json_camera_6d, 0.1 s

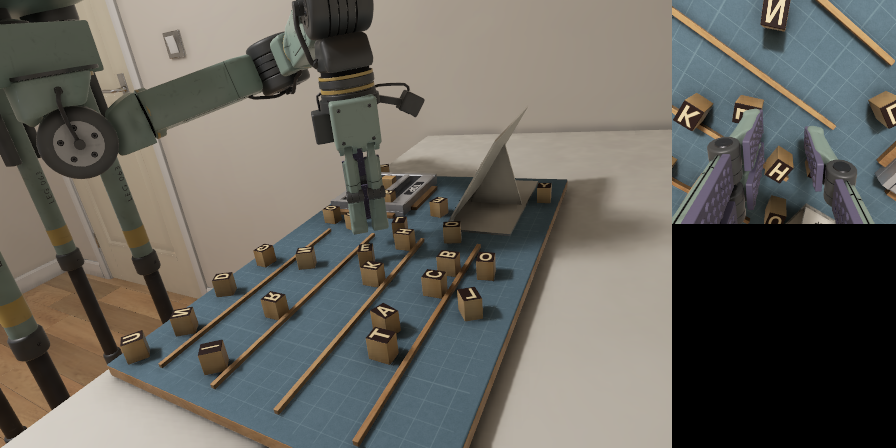R 39 -16 579, 17 90 40, -8 -39 92, 30. Base. Camera 295, -16 -91 -39
{"arm": {"position": [0.039, -0.016, 0.579], "rotation": [-0.983, 0.184, -0.008, -0.080, -0.388, 0.918], "gripper": 0.030}, "base": [0.000, 0.000, 0.000]}

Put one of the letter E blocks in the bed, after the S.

{"arm": {"position": [0.032, -0.003, 0.555], "rotation": [-0.979, 0.111, 0.169, 0.110, -0.408, 0.906], "gripper": 0.030}, "base": [0.000, 0.000, 0.000]}
